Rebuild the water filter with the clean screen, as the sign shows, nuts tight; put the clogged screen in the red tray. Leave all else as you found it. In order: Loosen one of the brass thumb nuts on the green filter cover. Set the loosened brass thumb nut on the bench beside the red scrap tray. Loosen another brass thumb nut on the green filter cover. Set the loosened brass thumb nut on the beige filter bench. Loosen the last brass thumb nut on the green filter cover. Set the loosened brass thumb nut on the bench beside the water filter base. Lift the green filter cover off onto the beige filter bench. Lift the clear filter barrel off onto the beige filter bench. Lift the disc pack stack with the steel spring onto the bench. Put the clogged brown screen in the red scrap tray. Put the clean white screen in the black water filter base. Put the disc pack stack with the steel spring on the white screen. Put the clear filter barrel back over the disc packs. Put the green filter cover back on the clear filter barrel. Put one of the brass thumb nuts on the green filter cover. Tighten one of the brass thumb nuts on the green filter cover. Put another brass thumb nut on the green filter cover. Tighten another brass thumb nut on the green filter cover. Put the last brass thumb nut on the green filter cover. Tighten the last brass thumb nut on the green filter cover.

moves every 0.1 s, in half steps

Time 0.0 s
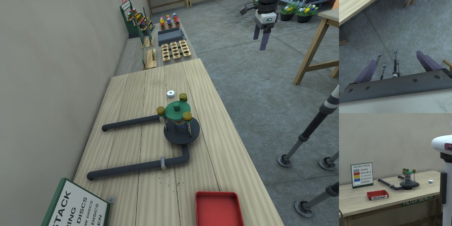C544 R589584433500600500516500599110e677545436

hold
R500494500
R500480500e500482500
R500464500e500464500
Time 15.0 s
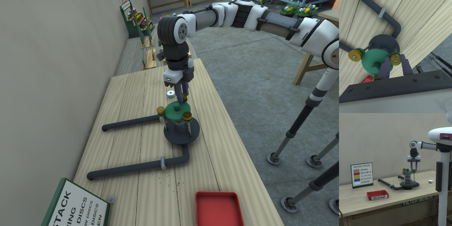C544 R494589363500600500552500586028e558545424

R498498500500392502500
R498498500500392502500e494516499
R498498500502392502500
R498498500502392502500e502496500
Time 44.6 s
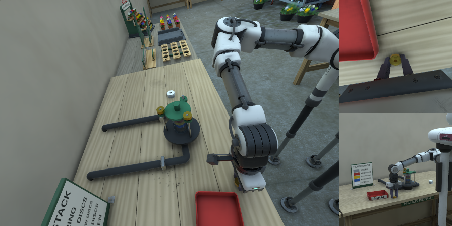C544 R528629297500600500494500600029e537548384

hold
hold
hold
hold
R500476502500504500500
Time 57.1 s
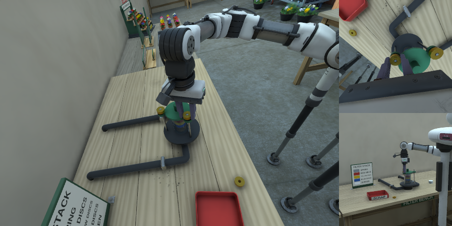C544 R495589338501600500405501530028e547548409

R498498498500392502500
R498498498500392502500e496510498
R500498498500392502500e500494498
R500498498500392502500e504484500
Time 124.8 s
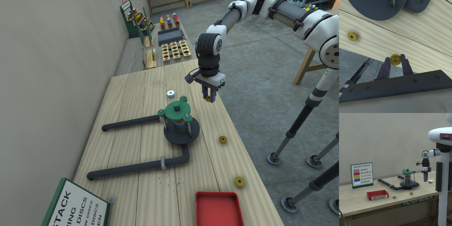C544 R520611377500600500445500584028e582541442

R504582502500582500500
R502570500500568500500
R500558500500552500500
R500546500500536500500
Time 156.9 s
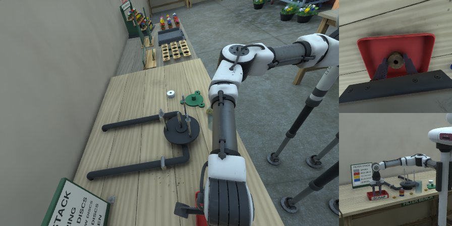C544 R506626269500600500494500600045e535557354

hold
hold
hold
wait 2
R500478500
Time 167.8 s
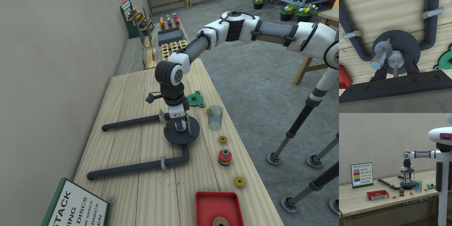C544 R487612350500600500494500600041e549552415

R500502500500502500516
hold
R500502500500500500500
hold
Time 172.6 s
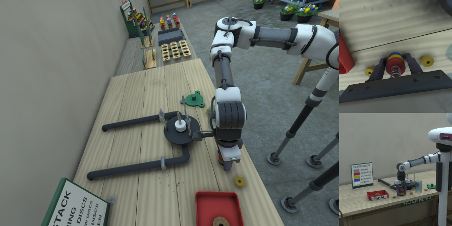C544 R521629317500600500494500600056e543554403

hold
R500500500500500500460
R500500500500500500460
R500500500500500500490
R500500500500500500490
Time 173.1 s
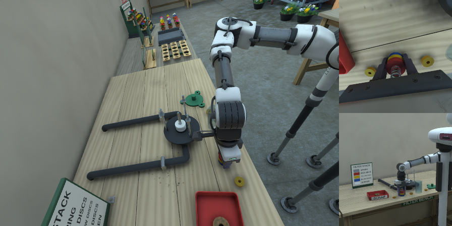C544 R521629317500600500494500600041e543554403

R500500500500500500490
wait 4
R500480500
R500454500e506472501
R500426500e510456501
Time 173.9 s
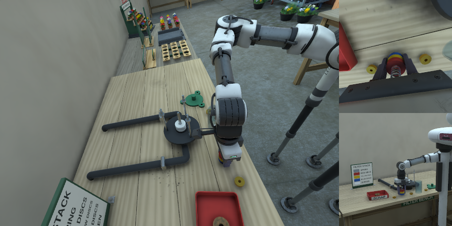C544 R521624317500600500494500600041e543551403

R500406500e512452501
R493396507e516452504
R486394515e517454506
R473398525502500500500e519460510
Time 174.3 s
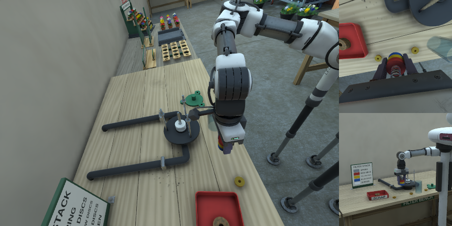C544 R520603318500600499494501600041e547541405

R462406536e519466512
R448418547e520472516
R439428556e518478516
R431444563e514488516
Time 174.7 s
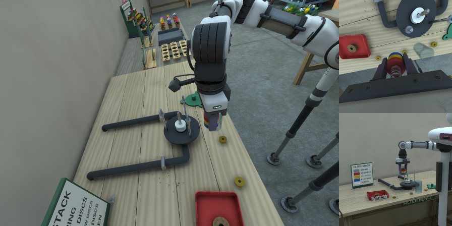C544 R509584328500600500494500600041e551535408

R426458566e509496513
R422474570e505502511
R423488572e501508508
R435510561e499516508
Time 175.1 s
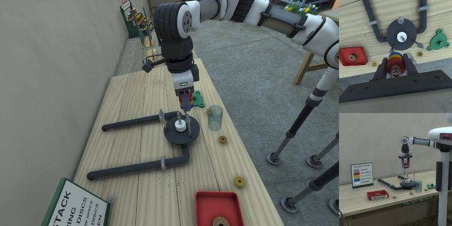C544 R493578343501600500494500600041e552535410

R451528545e497520508
R471544523e495524508
R489552509e497524510
R498546502e499518508
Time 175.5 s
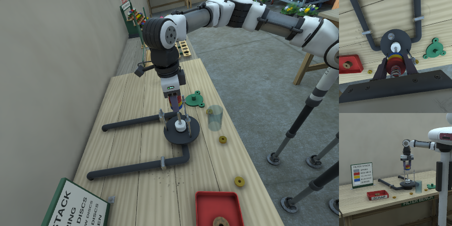C544 R486587350500600500494500600041e551540411

R500532500
R502516498
R500506500
R500500500
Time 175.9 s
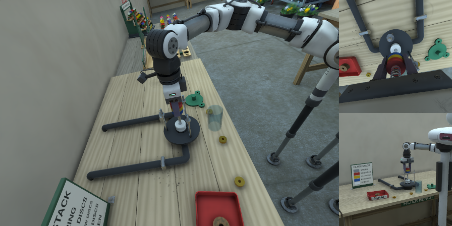C544 R486591350500600500494500600041e550542412

hold
hold
hold
R500510500
R500520500
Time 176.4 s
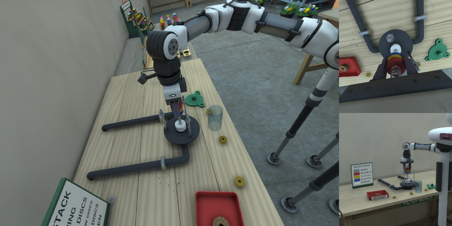C544 R487593349500600500494500600041e550542412

R500530500
R500536500
R500544500
R500548502
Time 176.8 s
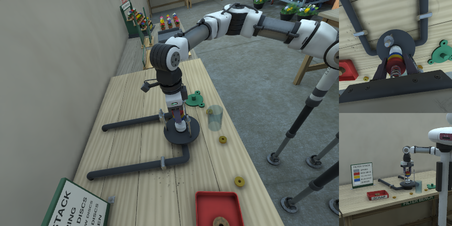C544 R486601350500600500494500600041e550546413

R500544502e499516506
R500536500
R500526500
R500516498
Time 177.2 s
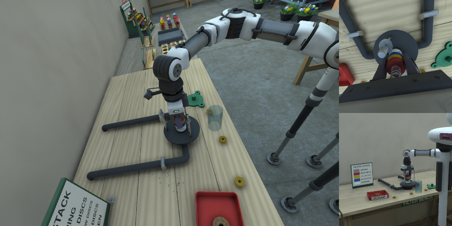C544 R486608350500600500494500600041e549550414

R500508500
hold
hold
R500502500500500500515
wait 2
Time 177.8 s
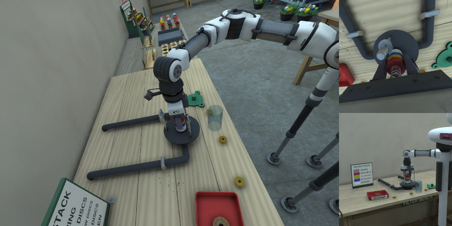C544 R486609350500600500494500600047e549551414

hold
hold
hold
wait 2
R500478500
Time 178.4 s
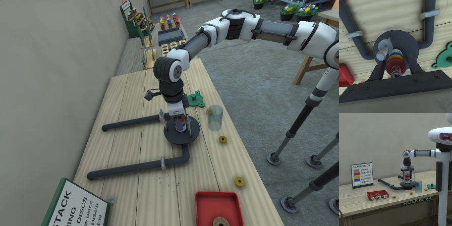C544 R487609350500600500494500600056e549551414

R500454500
R500438500e505470494
R500436500e507462493
R500434500
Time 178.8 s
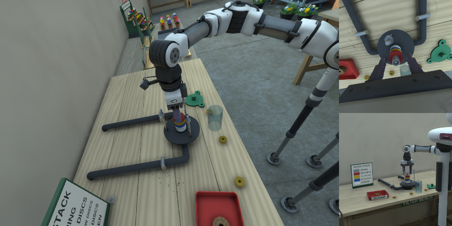C544 R486595350500600500494500600056e550545413

R500432500500500500503
R504436500
R510442501500500500509
R534460506e520474516
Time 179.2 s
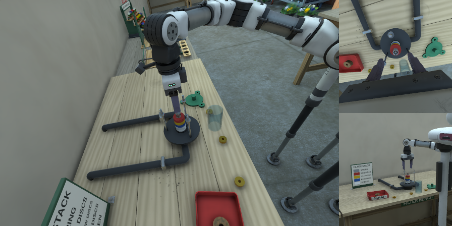C544 R488582350500600500494500600065e551539412

R559480513500500500510e532480536
R581506517e544494555
R592528520500500500508e549504562
R596544521e549512562
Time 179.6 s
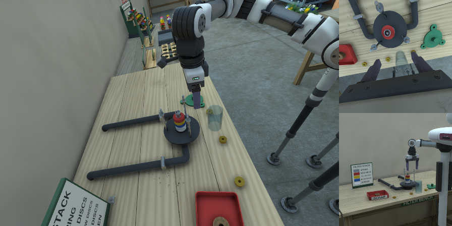C544 R506585354499600500494500600083e560537422

R591552518e546518556
R575552516e537520544
R559550513e527520531
R538540506e516516520
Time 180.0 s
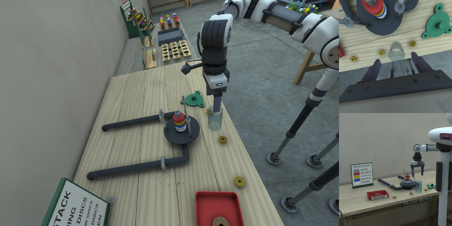C544 R521595356499600500494500600083e569540432

R518530502e505512509
R506516501
R502504500500500498500
hold
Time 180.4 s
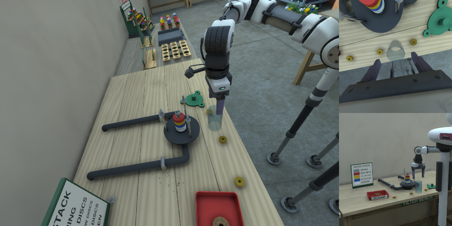C544 R522598357500600500494500600083e569542434

R500500500
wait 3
R500502502
hold
R500500500
hold
hold
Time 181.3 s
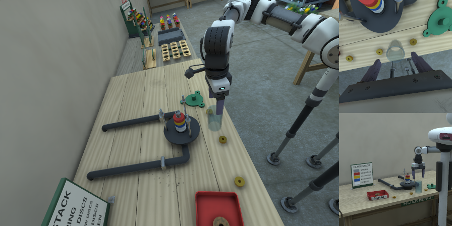C544 R522598357500600500494500600083e569542434

R500522500500500500490
R502544500
R502554500
R502550500
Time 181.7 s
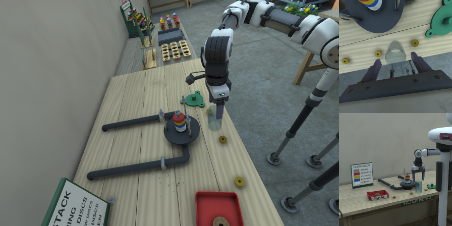C544 R522606357500600500494500600075e568546434

R500538500
R500526500e500506502
R500512500
hold
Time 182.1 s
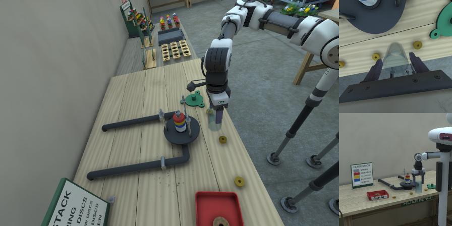C544 R522612357500600500494500600073e568548434

hold
R500500500500500500460
R500500500500500500460
R500500500500500500460
hold
R500500500500500500460
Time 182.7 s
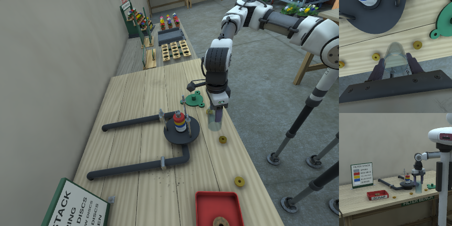C544 R522612357500600500494500600058e568548434

R500500500500500500460
R500500500500500500490
R500500500500500500490
R500500500500500500490
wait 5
R500472500
R498442500
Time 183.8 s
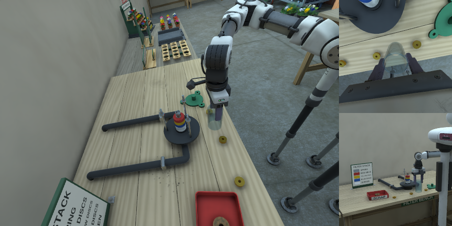C544 R522608357500600500494500600058e568548434

R494414499e507460493
R488396497e504452486
R479390494e498450480
R467392492e491452471
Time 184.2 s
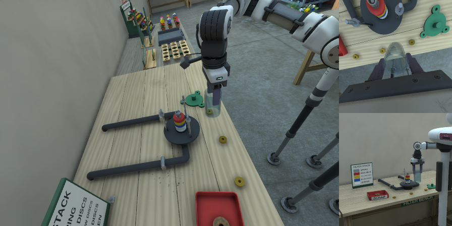C544 R519586356500600500494500600058e569538432

R453400491e482456462
R439408487e473462453
R423420483e462470443
R412438480e455480435
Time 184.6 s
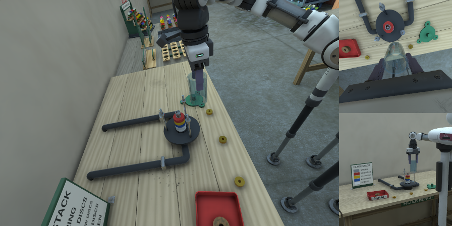C544 R504567353501600500494500600058e563530421

R404464479e451492432
R406492479e453504436
R433520486
R464540494
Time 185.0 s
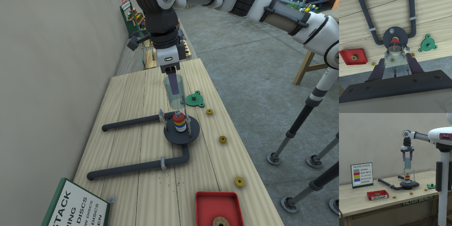C544 R488567350501600500494500600058e553530408

R486544500
R496534500500500502500
R500520500
hold
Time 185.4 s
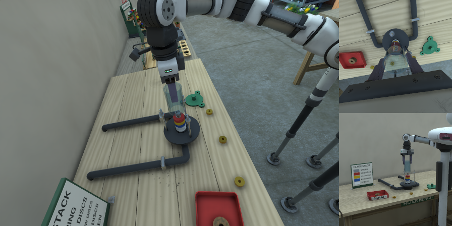C544 R487573350500600500494500600058e552534409

hold
hold
R502518500
R502540500e501514510
R500552500e501518512
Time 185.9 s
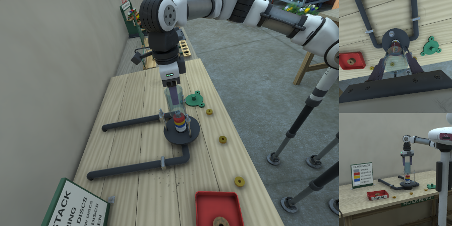C544 R487577350500600500494500600058e552536410

R500552500e499522512
R500550500e499524512
R500548500e497520508
R500542500
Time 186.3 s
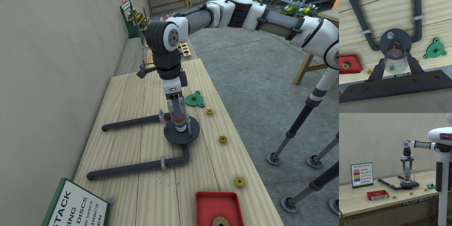C544 R487588350500600500494500600058e551540412

R500538500
R500532500
R500528500
R500524500
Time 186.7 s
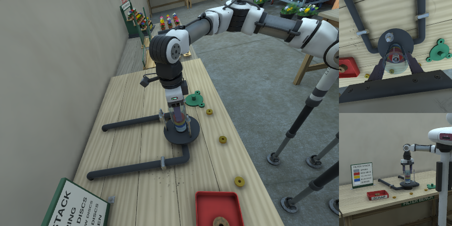C544 R487596350500600500494500600058e551544414

R500520500
R500516502
R500510500
R500506500
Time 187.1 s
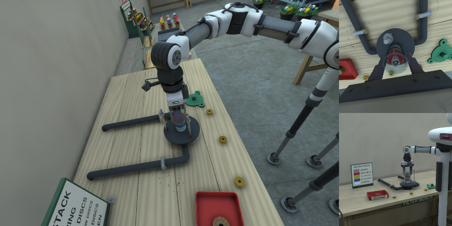C544 R487599350500600500494500600058e550546414

hold
hold
R500500500
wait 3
R500500500500500500516
hold
hold
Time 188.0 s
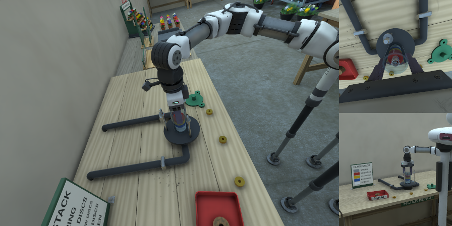C544 R487599350500600500494500600058e550546414

hold
hold
hold
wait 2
R500478500
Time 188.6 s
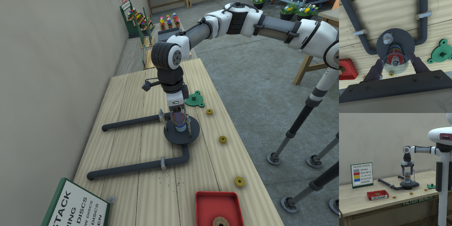C544 R487599350500600500494500600074e550546414

R500454500
R500438500
R500436500500500500497e505468491
R505438513e512466499
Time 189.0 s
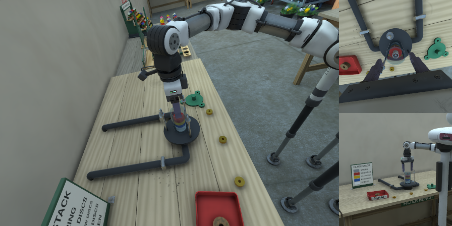C544 R487587350500600500494500600074e551541413

R511446529e521472514
R521464563e536484540
R530482590e549496562
R534500605500500500490e560506573
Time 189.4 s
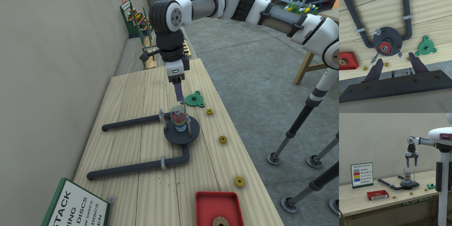C544 R492579362500600500494500600071e559537421

R537516603500500500484e562512571
R537532601e563520567
R533542598500500498495e562526561
R532554592e558532555
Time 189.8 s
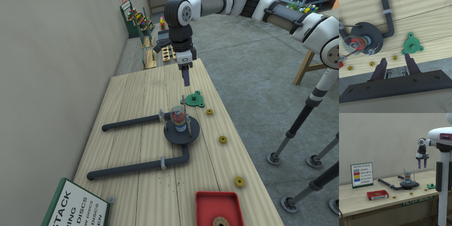C544 R499585384500600500494500600050e572541436

R529566586e557538551
R524578573e548544542
R519586561e539546533
R514584540e528544523
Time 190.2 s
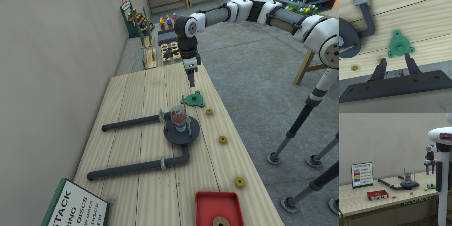C544 R505601400500600500494500600050e583550445

R509574523e518538516
R505556511e509528509
R500536504e504518504
R500518502e502510502
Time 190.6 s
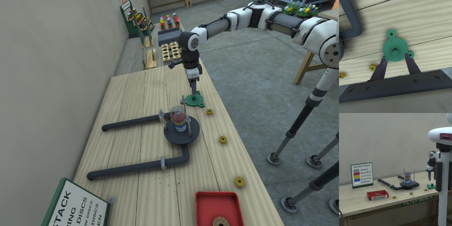C544 R506614403500600500494500600050e585557447

Re500502500
hold
hold
hold
hold
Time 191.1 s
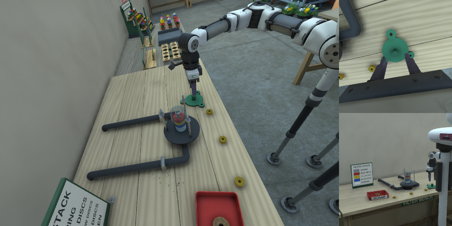C544 R506614404500600500494500600050e585557447

R500520498500500500490
R500540498
R500550500
R502548500
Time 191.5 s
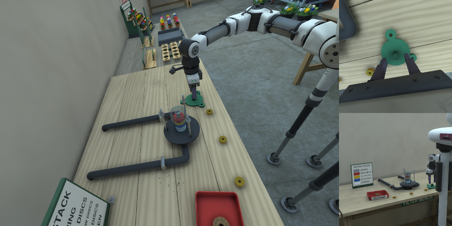C544 R506621403500600500494500600041e585561447

R502536500e502514502
R500524500e500502500
Re500502500
R500504500
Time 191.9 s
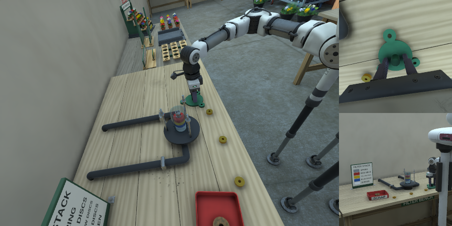C544 R507627403500600500494500600040e585563448

hold
hold
R500500500500500500460
hold
hold
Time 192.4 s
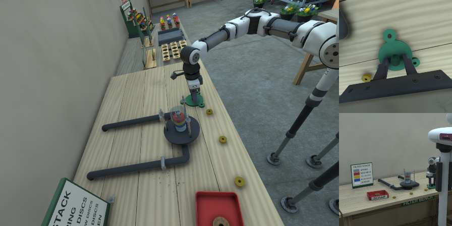C544 R507627403500600500494500600033e585563448

hold
hold
hold
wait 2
R500476500
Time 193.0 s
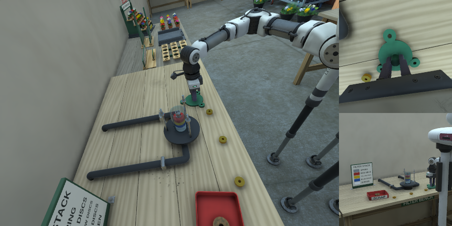C544 R507627403500600500494500600021e585563448

R500448498
R498420496e498458496
R497404490e495446491
R494398483e489446487
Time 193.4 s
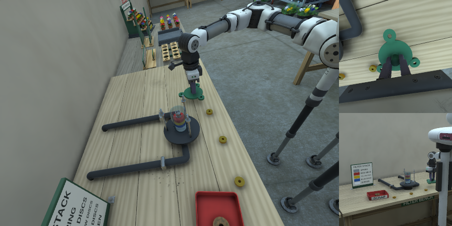C544 R506612402500600500494500600021e585555447

R493400475e482452482
R488404464e476452477
R485408456e469452470
R480416443e462454463
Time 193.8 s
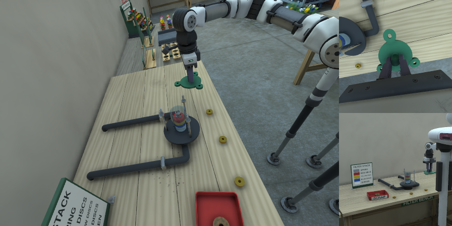C544 R504591395500600500494500600021e580545442

R475426433e455458457
R473440420e447466450
R470454412e444472443
R466470408e442478439
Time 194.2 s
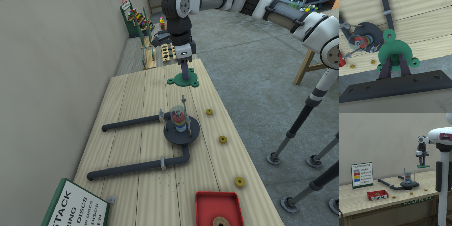C544 R498577379500600500494500600021e569537431

R466484406e443486437
R466496406e445494437
R468506408e449500438
R473516422e458504447
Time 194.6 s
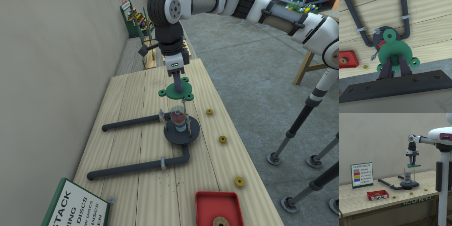C544 R490576358500600500494500600021e556535417

R478520441
R488522464
R496520485
R498510498
